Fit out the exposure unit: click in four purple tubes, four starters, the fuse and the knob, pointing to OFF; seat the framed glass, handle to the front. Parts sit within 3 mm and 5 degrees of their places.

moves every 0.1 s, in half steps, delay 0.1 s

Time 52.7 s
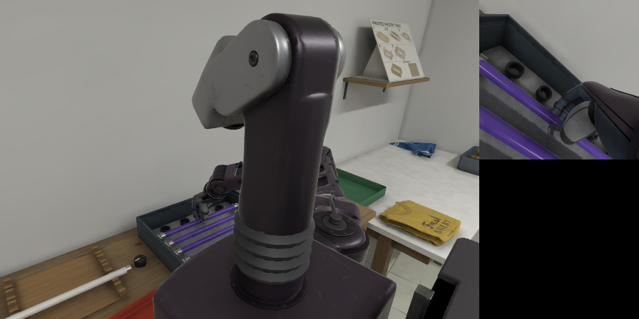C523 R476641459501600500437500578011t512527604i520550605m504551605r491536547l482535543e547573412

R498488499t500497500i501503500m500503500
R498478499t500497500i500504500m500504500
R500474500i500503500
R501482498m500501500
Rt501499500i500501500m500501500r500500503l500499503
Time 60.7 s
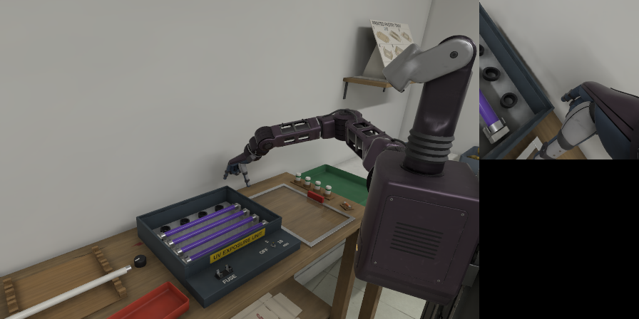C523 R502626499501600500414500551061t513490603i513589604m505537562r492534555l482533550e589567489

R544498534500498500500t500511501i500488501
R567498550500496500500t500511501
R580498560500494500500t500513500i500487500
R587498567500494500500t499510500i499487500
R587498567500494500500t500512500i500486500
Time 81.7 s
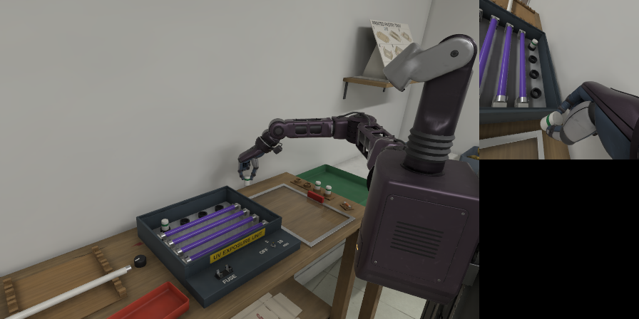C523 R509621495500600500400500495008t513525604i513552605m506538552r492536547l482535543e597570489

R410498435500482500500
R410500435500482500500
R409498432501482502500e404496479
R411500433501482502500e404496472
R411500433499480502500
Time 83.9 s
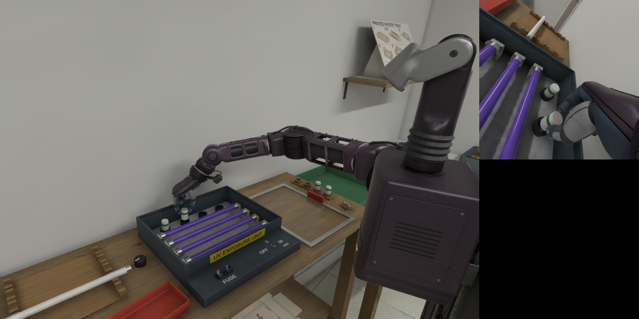C523 R462636462500600500407500462008t513525604i513552605m506538552r492536547l482535543e548579474

hold
R501502498
R501506498
R501508498e496502499
R502508499e500498500
R502508499500500500500
R501506498
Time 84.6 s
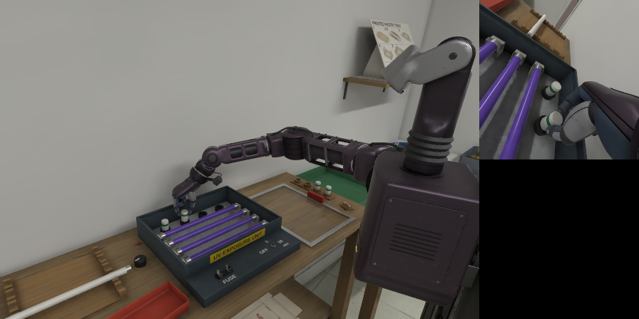C523 R462638462500600500407500462008t513525604i513552605m506538552r492536547l482535543e547579473

hold
hold
hold
Rt501509498i501492498
Rt500501500i500499500
Rt500498500i500502500
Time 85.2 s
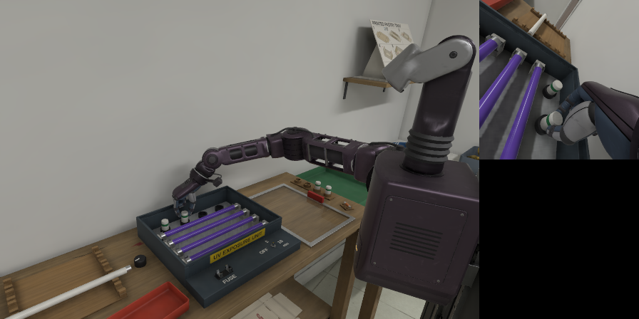C523 R462639462500600500407500463008t512525605i513553605m506538552r492536547l482535543e547580473

Rt500496500i500504500
Rt500495500i500505500m500500502r500500501l500500501
Rm500499505r500497503l501498503
Rt500498500m500500506r500498505l500499503
Rm500500505r500499503l501498505
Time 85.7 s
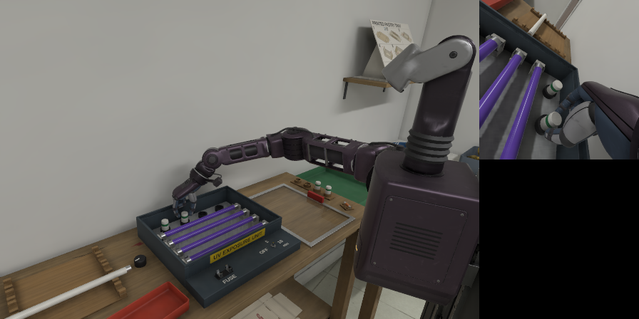C523 R462639462500600500407500463016t512519605i513558606m506538554r492535548l482535544e547580473

Rm500499504r500500502
Rm500499503r500501503l500499503
R501494496m500499503
R501482496t500501500r500501503l500500501
R502474499r500500502
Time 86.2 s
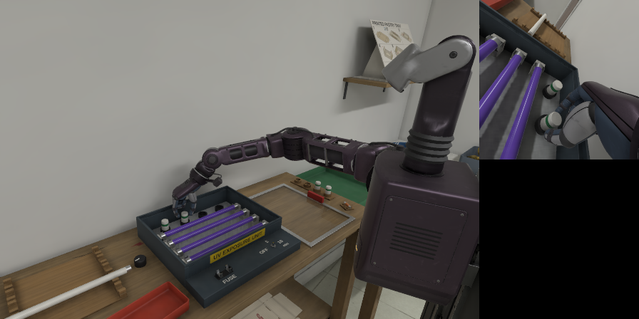C523 R462639462500600500407500463017t512519605i513559606m506536561r492534553l482533549e547579473

R506474500
R512480501r500499501l500500501
R520490504
R521498506
R517502505
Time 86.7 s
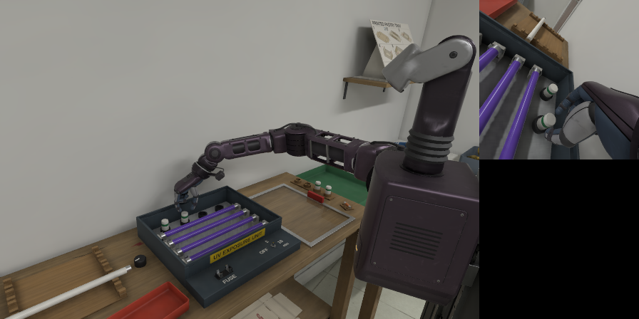C523 R465634463500600500407500463016t512520605i513559606m506536562r492534556l482533550e551577476

R510508501
R506512500
R502516499
R502522499
R502526499
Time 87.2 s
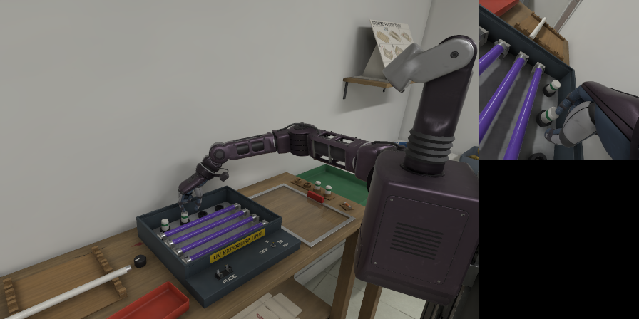C523 R466635464499600500407499463015t512520605i513559605m506536562r492534556l482533550e552578477

R502530499
R502532501
R504530501
hold
hold
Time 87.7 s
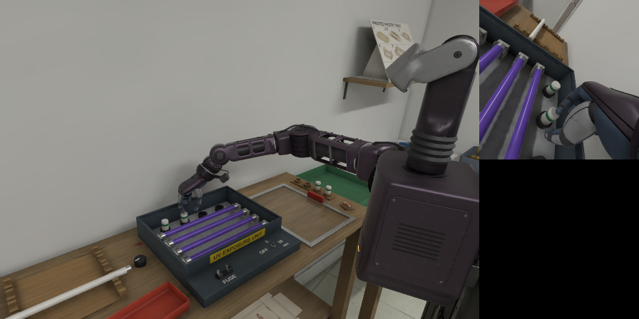C523 R466635463497600499407497463016t512520605i512559605m506536562r492534556l482533550e552579477

hold
R504518501
R504508501
R502502501
R501500498
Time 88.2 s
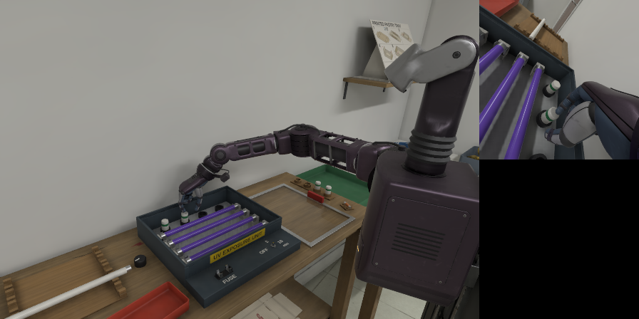C523 R467635464498600499407498463016t512520605i512559605m506536562r492534556l482533550e553578477

R501508496
R501518496
R503528497e495506496
R502538499
R504542501
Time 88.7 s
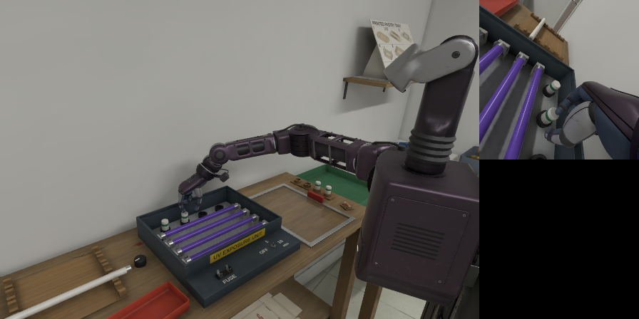C523 R466635463498600499407498463015t512520605i512558605m506536562r492534556l482533550e552578477

R504546501i501501501
R504546501
Ri501503502
hold
Ri501504502
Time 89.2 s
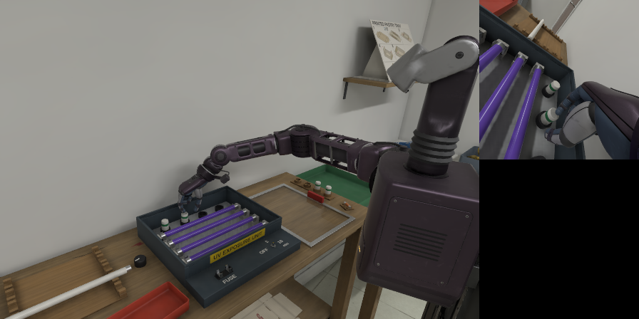C523 R466635463495600499407495463015t512520605i513557604m506536562r492534556l482533550e552579477

R506542500t500497500i501508502
R506528500i501509502
R504514499i501509502
R502502499i501508502
R503488497i500508502
R506466500
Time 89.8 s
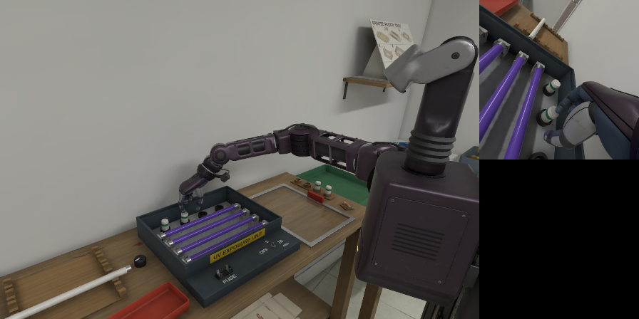C523 R467635464499600499407499463020t512517605i514563606m506536562r492534556l482533550e553577477

R517446507502502499500i499500500
R543452523500508500500i499495499
R571468537500514500500e573470535
R588486548500518500500i500496499
R597494553501518498500
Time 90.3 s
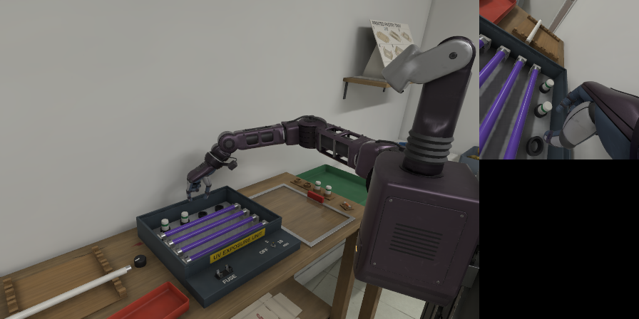C523 R475626469499600500405499468021t512517605i513564606m506536562r492534556l482533550e562571482

R599498555501518498500
R599500555501518498500
R597500553500518500500
R599498555500520500500
R599498555500520500500e601502498
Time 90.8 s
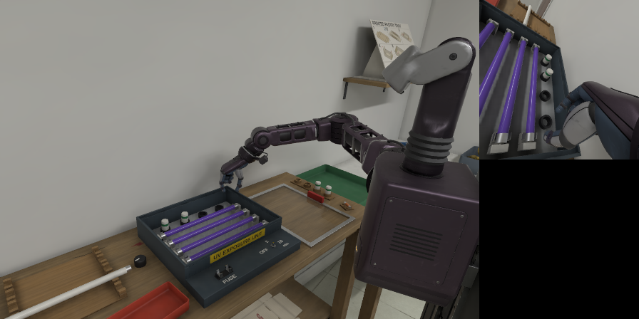C523 R500625484500600500401500484020t512517605i513562606m506536562r492534556l482533550e589571489

R597500555499518498500
R597500555501518498500
R597500555501518498500
R599500555500518500500
R597500555500518500500
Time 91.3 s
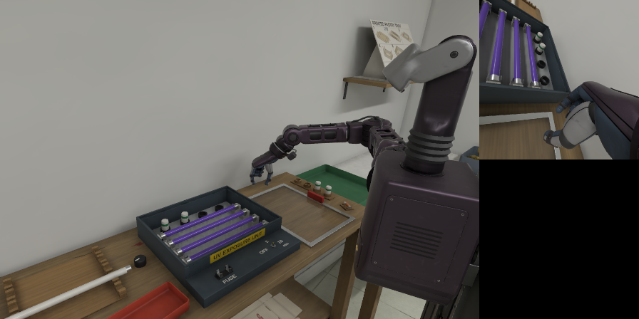C523 R526625499500600500400500501020t512517605i513562606m506536562r492534556l482533550e614573487

R597500555500518500500
R596500557501520498500
R596500557501520498500e559516467
R597500555501518498500
R597500555500518500500
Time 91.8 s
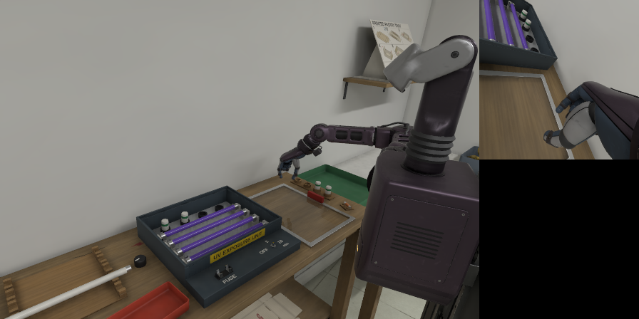C523 R552625514500600500402500519020t512517605i513562606m506536562r492534556l482533550e633576479

R597500555500518500500
R593500554500520500500
R586504549501522498500
R569520541501516498500
R553536532501508498500e503516497
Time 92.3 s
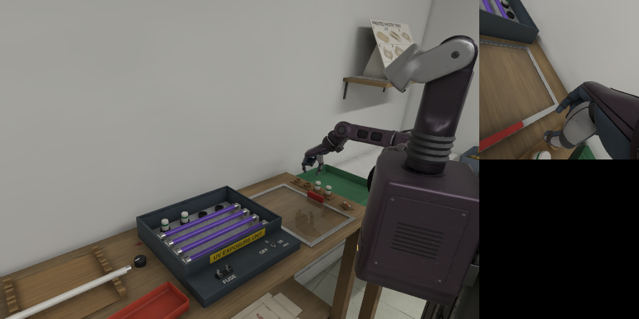C523 R577626528499600500407499536020t512517605i513562606m506536562r492534556l482533550e643578472

R530544519
R512540508
R502524501
hold
hold
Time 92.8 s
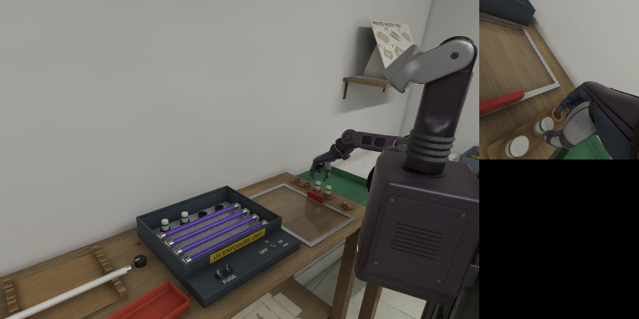C523 R585635533500600500408500539020t512517605i513562606m506536562r492534556l482533550e643581471

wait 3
R494500498
hold
R497500497500502500500
hold
R499498498
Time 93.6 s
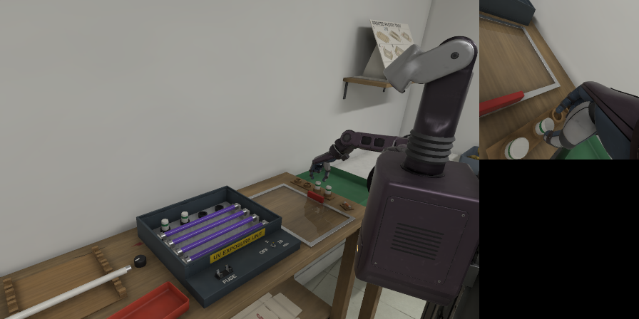C523 R585635533500600500408500539020t512517605i513562606m506536562r492534556l482533550e643581471

R498500499
R500514500
R502528501
R500528500
R498522499
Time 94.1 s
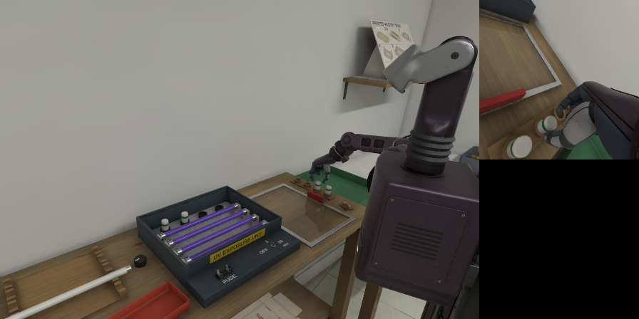C523 R585638533500600500408500540020t512517605i513562606m506536562r492534556l482533550e643581472

R498512499
R499504498
hold
hold
Rt501506500i500494500
Rt501511500
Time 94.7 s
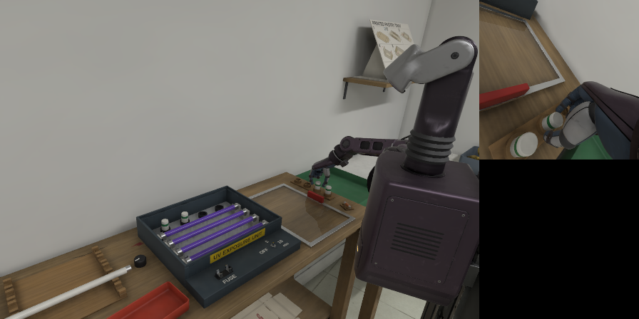C523 R585641533500600500408500540020t512517605i513562606m506536562r492534556l482533550e642581472

Rt500505500i500494500
Rt500505500i500494500
Rt500502499i500497499
Rt501508498i501492498m500500499r500500498l501500499
Rt501512496i502489496m500500497l501500498
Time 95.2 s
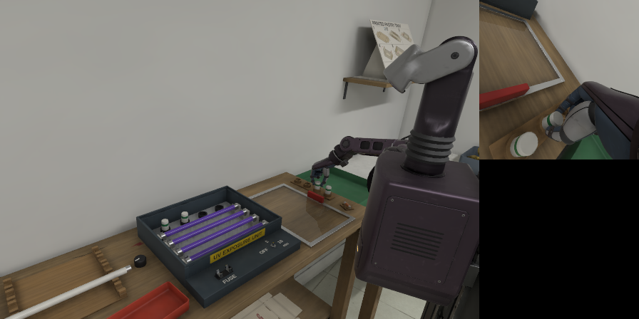C523 R585641533500600500408500540009t513524605i513555606m506536562r492534556l482533550e642581472

Rr500500497
R499496498t501512496i502488496m500500497l501500498
R499480498m500500497r500500498l501500498
R497458497t501512497r500500498
R491432493i502488496m500500497r500500498l500500498
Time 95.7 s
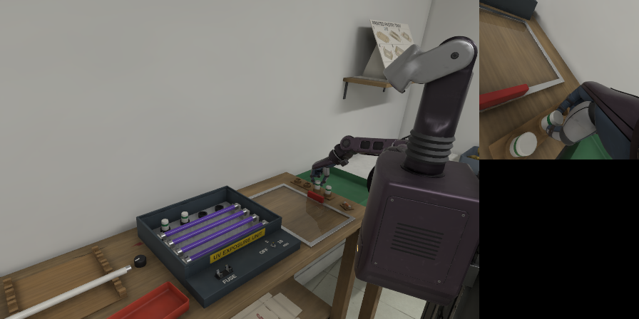C523 R585640533500600500408500540007t513525604i513554605m506536558r492534553l483533548e643581472

R480418488500498500500t501513496i502487496r500500498l500500498
R459424476500492500500m500500497r500500498l500500498
R435442465500486500500t501515495i501486495r500500498l500500498
R415468455500482500500t501516495i501484495m500501498r500501498
R404488450500480500500i502484495l500501499
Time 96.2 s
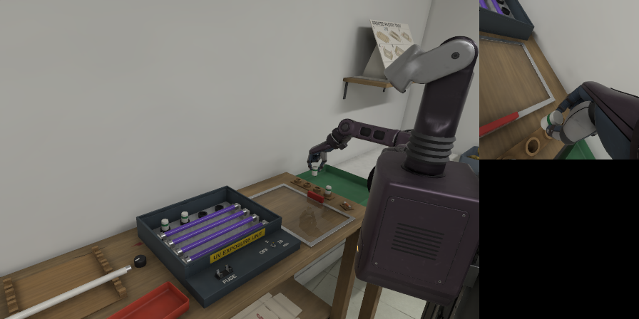C523 R577622529500600500406500535007t513526604i513554605m506536554r492533550l483533545e643577472

R401498445500480500500
R403500445500480500500r499501499
R401500445500480500500
R401498445500480500500
R403498445500480500500
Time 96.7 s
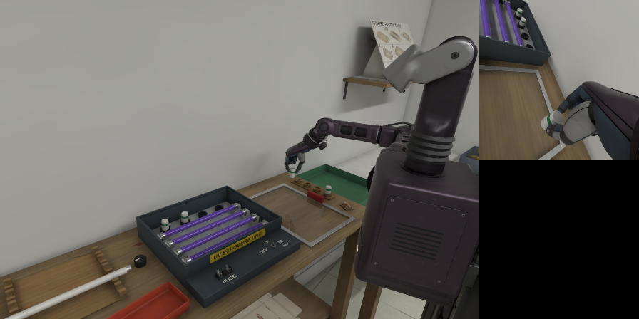C523 R552621516500600500402500517007t513526604i513554605m506537553r492535548l482534544e632575479

R403500445499480502500
R403500445499480502500
R403500445500480500500
R401498445500480500500
R403498445500480500500
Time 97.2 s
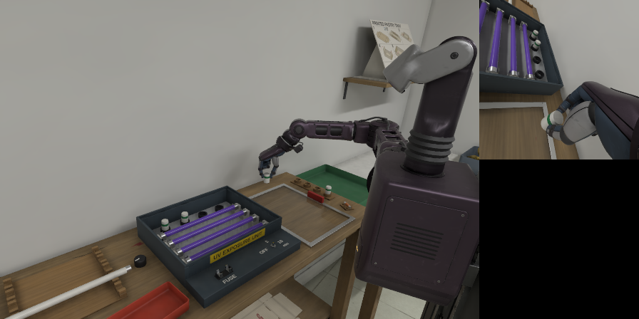C523 R527621502500600500400500499007t513526604i513554605m506537553r491535548l482534544e614573487

R403498445499480502500
R405498446499480502500
R403500445500480500500
R405500446500480500500
R405500446502480501500
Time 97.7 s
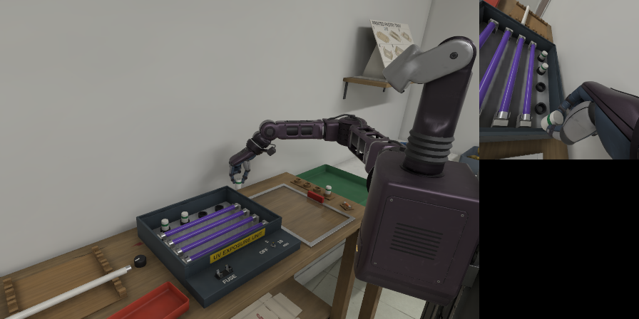C523 R502621488500600500402500481007t513526604i513554605m506537553r491535548l482534544e590573489

R407502446501478502500
R420512452499480502500
R436526463500484500500
R454544472e443490480
R468558480
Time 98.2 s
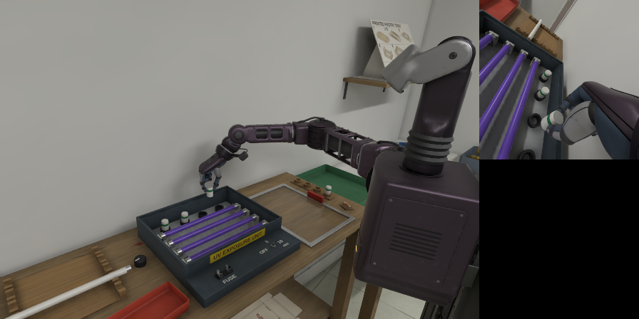C523 R479624476501600500407501464007t513526604i513554605m506537553r491535548l482534544e566575484

R484552491501500502500
R495544495
R501522498
hold
R501500496
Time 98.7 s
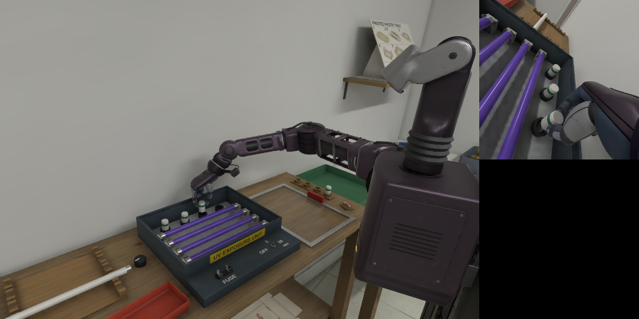C523 R475636474500600500407500462007t513526604i513554605m506537553r491535548l482534544e560577481

hold
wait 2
R503498497
R505496497
hold
hold
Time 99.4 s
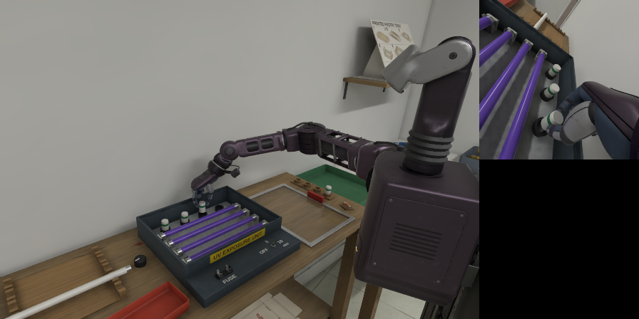C523 R475636474500600500407500463007t513526604i513554605m506537553r491535548l482534544e560577482

hold
R502506499497500503500
R504510499496500507500
R504510501496500505500
R502508499
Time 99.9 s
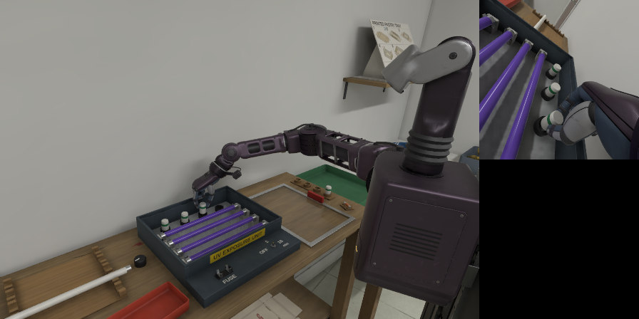C523 R475637474497600498407497463007t513526604i513554605m506537553r491535548l482534544e562579482

R501508496
R501508496
hold
R501500498
hold
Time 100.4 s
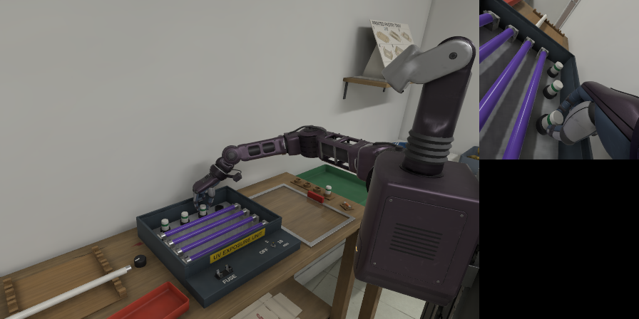C523 R476639474497600498407496463007t513526604i513554605m506537553r491535548l482534544e562580482

hold
Rt501512497i502488496r500501499
Rt500504499i500496499
Rt500499500i500501500r500499500
Rt500497500i500503500r500499500
Rt500496500i500504500
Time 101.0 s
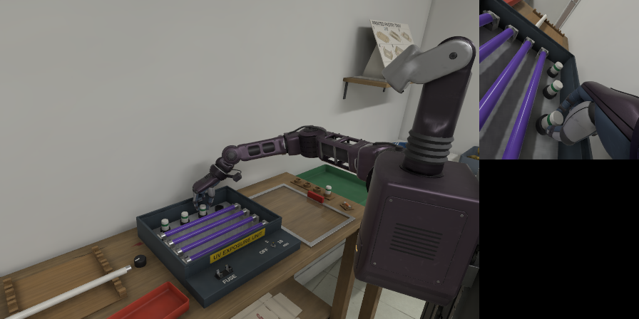C523 R475639474497600498407496463010t512524604i512555605m506537553r492535548l482534544e562580482

hold
Rt500497500m500500502r500500501l500500501
Ri500501500m500500505r500499503l500500503
R501496498m500499506l500499502
R501486498m499499506r500500505l500499505
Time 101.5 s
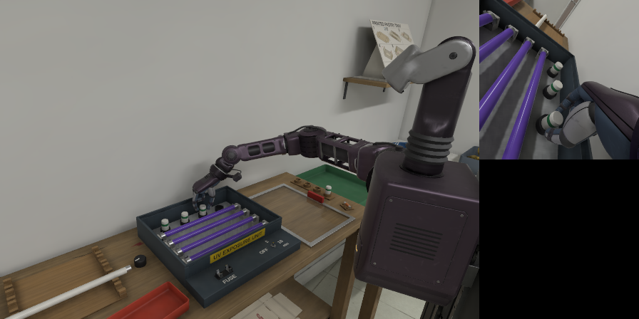C523 R475639474497600498407496463016t512520604i513559605m506537557r492534550l482533546e562580482

R501476496m499500504r500500504
R505472497502500499500
R508474500m500500502r500500502
R513484504502500499500
R519494506501500496500m500500501r500500501
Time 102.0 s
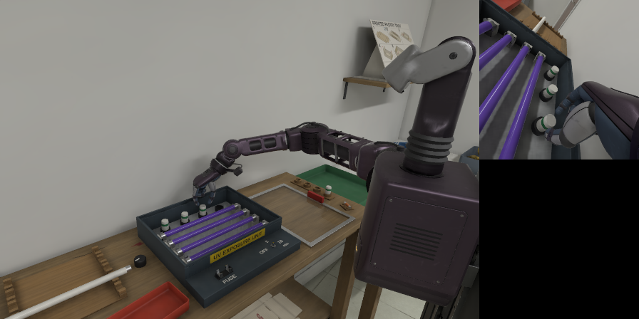C523 R477634474498600499407497462016t512520604i513559605m505536562r492534555l482533550e563577483

R519500506501500496500r500500501
R514504502503500497500
R506512500e500498500
R502520499e496504499
R502528499e494512498
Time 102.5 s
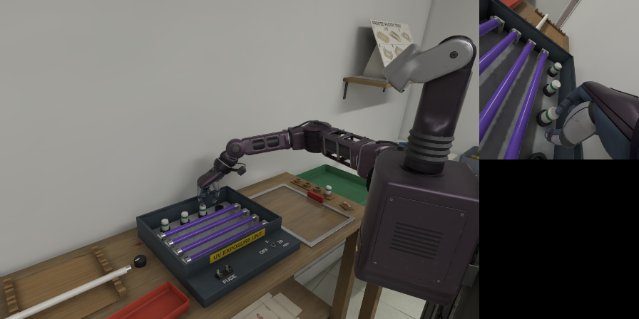C523 R479635475499600500407499463015t512520604i513558605m505536562r492534555l482533550e565576483

R502536499e497514497
R504542501i500502501
R504544501
R506544502i500504502
Ri500505502
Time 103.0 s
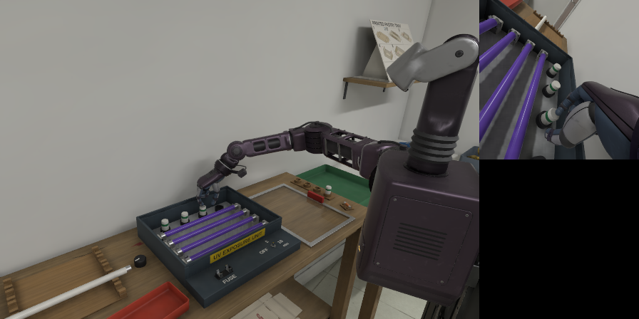C523 R479635475496600500407496463014t512520604i513556604m505536562r492534555l482533550e565578483

Ri500505503
Ri500506503
R506540502t500497500i500509503
R506528502i500511502
R504512501i500511502
R501500498i500511502
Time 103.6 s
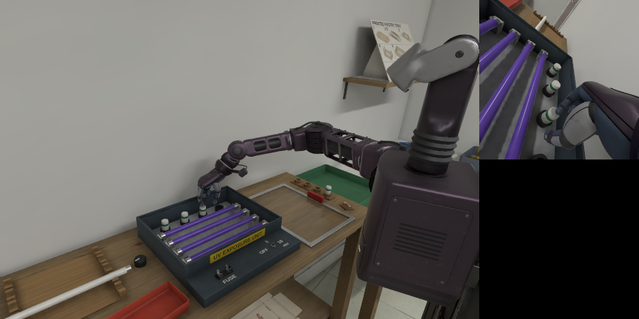C523 R480635476497600500407497463019t512517604i513560605m505536562r492534555l482533550e565577484

R501488498502500494500
R506466500i500508501
R517448505i500498499
R546452515500508500500i500494499
R571468527500516500500i500494499
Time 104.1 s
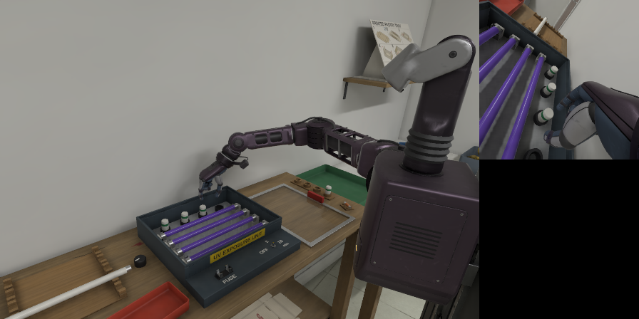C523 R484627477500600500406500465022t512517604i513566606m505536562r492534556l482533550e571573486

R591484537500520500500
R599494539500520500500
R605500540500520500500
R605500540501520498500
R604500542501520498500
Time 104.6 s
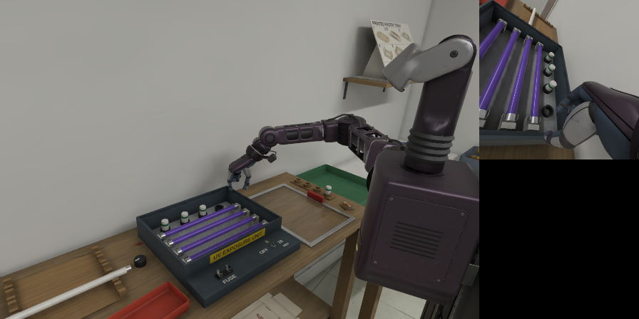C523 R510625488499600500402499482021t512517604i513563606m505536562r492534556l482533550e598572489

R604500542501520498500
R604500542498522499500
R602498542498522499500
R602500542500520500500
R601500541501520498500
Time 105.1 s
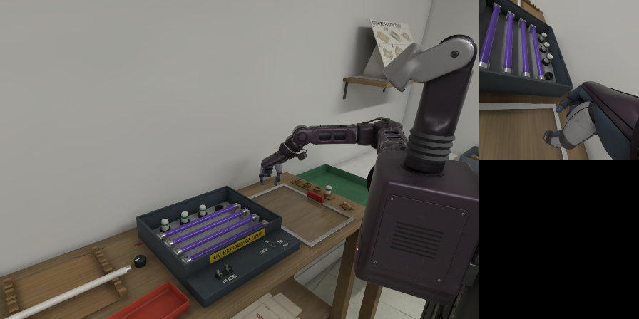C523 R537625500499600500400499501021t512517604i513563606m505536562r492534556l482533550e624573483

R602500542501520498500e579518458
R602500542501520498500e573524456
R602500542500520500500
R602500542500520500500
R602500542501520498500
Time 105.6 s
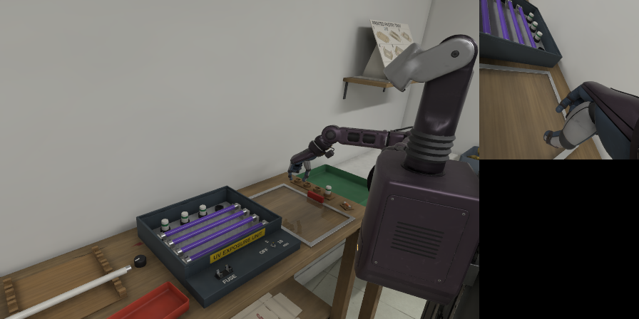C523 R562625510499600500402499518021t512517604i513563606m505536562r492534556l482533550e640577474

R602500544501522498500
R596500542500522500500
R591506538500522500500
R574520532501518498500e519514478
R555536524501510498500
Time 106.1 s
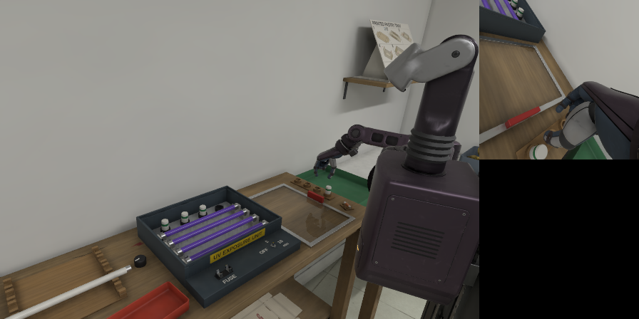C523 R587626521499600500407499537021t512517604i513563606m505536562r492534556l482533550e651579464

R532544513
R513540506
R502524501
hold
hold
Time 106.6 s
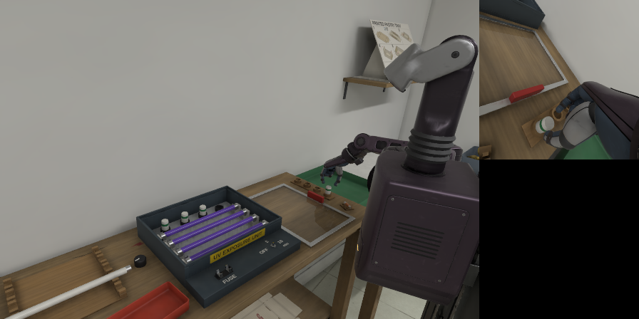C523 R594635524500600500408500539021t512517604i513563606m505536562r492534556l482533550e653582462

hold
hold
R496500499
R494500498
R494500498
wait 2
R500514500
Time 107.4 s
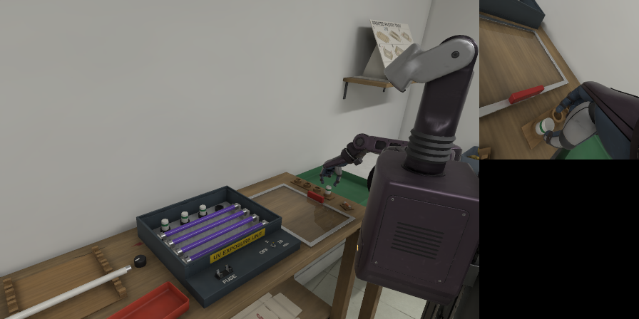C523 R593635524500600500408500539021t512517604i513563606m505536562r492534556l482533550e652582462

R499528502
R499530502
R498524499
R499512498
R499504498
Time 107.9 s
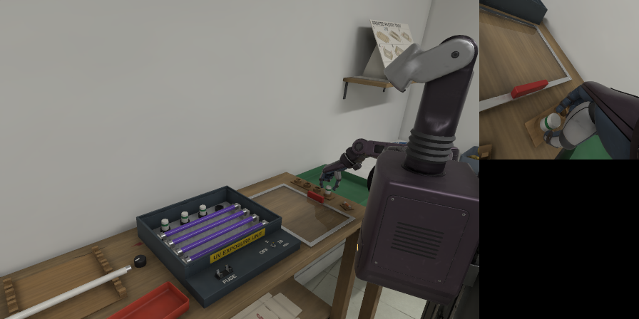C523 R593641524500600500408500539021t512517604i513563606m505536562r492534556l482533550e651583463

hold
hold
Rt500505500i499492499
Rt501502500i500495499
Rt501507499i501492498m500500499r500500499
Rt500504500i500496500m500500501r500501500
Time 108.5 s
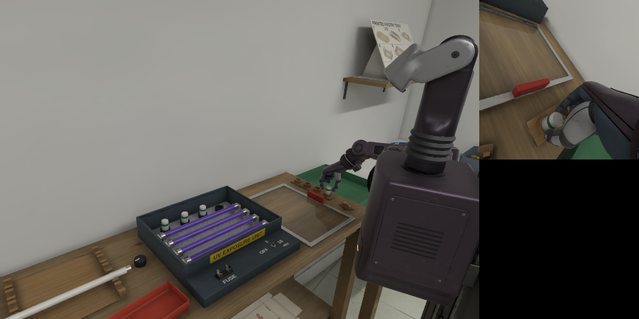C523 R593641524500600500408500539015t513519604i513558605m505536562r492534555l482533550e651583463

Rr500501500
Rt499502501m500500501r500500501
Rt500504500i500496500
Rt500502500
Rt501506498i501494498m500500499r500500499
Rt501512496i502489496m500500497r500500497l501501498
